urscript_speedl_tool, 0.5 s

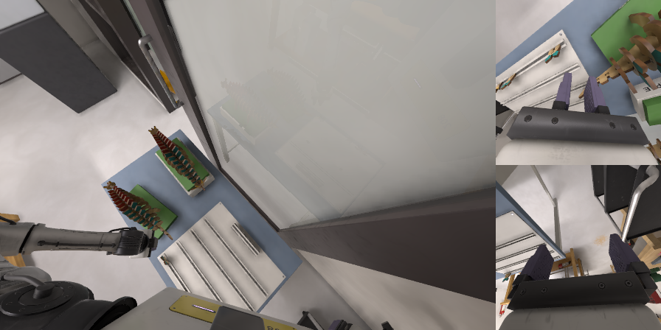R 317 736 -322, -14 95 -28, 60 -14 -79, 94. L -399 801 -33, -7 100 -7, -5 7 100, 24. Camera 981, 0 93 37, 100 0 0

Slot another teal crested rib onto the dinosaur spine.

speedl(in_tool([0.000, 0.000, 0.000, 0.00, 0.00, 0.00]), a=5) # right
rq_move(0) # right
speedl(in_tool([-0.016, -0.058, 0.026, 0.07, 0.05, 0.72]), a=5) # left
rq_move(190) # left
